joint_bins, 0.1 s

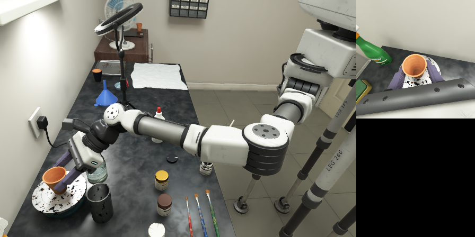R joints -53 91 98 86 -39 -63 -80, 960 188 97, 70 39 -60, 49 -87 0, 52. Torso joints 473. Camera 720 575 577, -13 -80 -58, -99 9 9

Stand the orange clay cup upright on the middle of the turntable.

128 128 128 128 128 128 128 155 128
